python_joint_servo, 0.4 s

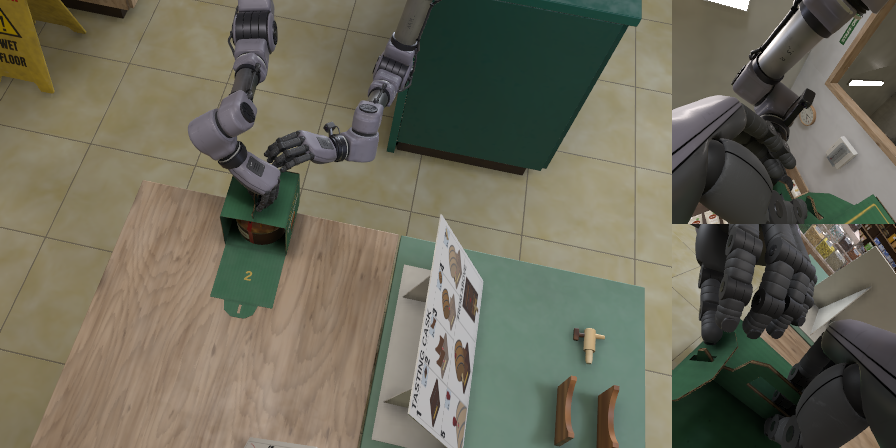R joints 68 -20 40 28 -95 -79, 663 39 152, 15 2 -99, -16 99 0, 0, tips 15 31 123, 20 43 123, 5 43 124, -10 44 120, -28 48 110. L joints 9 -7 111 80 -45 -66, 578 32 181, 67 -68 -31, -22 22 -95, 29, tips 15 -26 124, 22 -69 126, 5 -69 125, -13 -69 122, -33 -70 109. Torso joints 399. Base. Camera 1381 408 1488, -47 -13 -87, -35 94 5
right.servo_j([1.191, -0.345, 0.696, 0.491, -1.655, -1.371])
right.gripper.move(0.000)
right.move_thumb(0.015, 0.031, 0.123)
right.move_index(0.020, 0.043, 0.123)
right.move_middle(0.005, 0.043, 0.124)
right.move_ring(-0.010, 0.044, 0.120)
right.move_little(-0.028, 0.048, 0.110)
left.servo_j([0.153, -0.115, 1.943, 1.391, -0.782, -1.150])
left.gripper.move(0.029)
left.move_thumb(0.015, -0.026, 0.124)
left.move_index(0.022, -0.069, 0.126)
left.move_middle(0.005, -0.069, 0.125)
left.move_ring(-0.013, -0.069, 0.122)
left.move_little(-0.033, -0.070, 0.109)
torso.move(0.399)
base.move(0.000, 0.000, 0.000)

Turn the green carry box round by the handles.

right.servo_j([1.189, -0.345, 0.700, 0.490, -1.656, -1.369])
right.move_thumb(0.019, 0.061, 0.109)
right.move_index(0.019, 0.025, 0.112)
right.move_middle(0.005, 0.035, 0.119)
right.move_ring(-0.011, 0.041, 0.119)
right.move_little(-0.029, 0.049, 0.110)
left.servo_j([0.170, -0.114, 1.914, 1.404, -0.778, -1.168])
left.gripper.move(0.033)
left.move_thumb(0.012, -0.021, 0.125)
left.move_little(-0.033, -0.071, 0.109)
